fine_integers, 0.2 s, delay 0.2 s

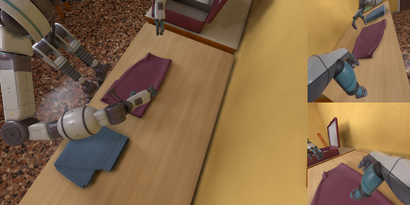R 647 -128 904, -25 67 -70, 84 51 19, 87, tips 21 5 154, 30 111 154, 6 112 155. L 524 358 924, -3 4 -100, -57 82 5, 87, tips 21 -4 153, 30 -112 155, 6 -112 154. Base. Camera 840 -507 1699, -12 39 -91, 91 41 5
64697,-12821,90431,-11227,-21933,-7055,8673,2125,456,15350,3013,11137,15448,566,11201,15478,52381,35841,92373,9382,-29859,-791,8739,2115,-415,15342,2986,-11171,15462,565,-11216,15410,0,0,0

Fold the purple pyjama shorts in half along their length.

66117,-4968,90878,-9282,-23462,-6714,8655,2130,466,15353,3025,11162,15487,570,11197,15483,52387,35841,92388,9385,-29862,-763,8717,2128,-466,15340,2989,-11113,15463,567,-11236,15412,2,8,-2
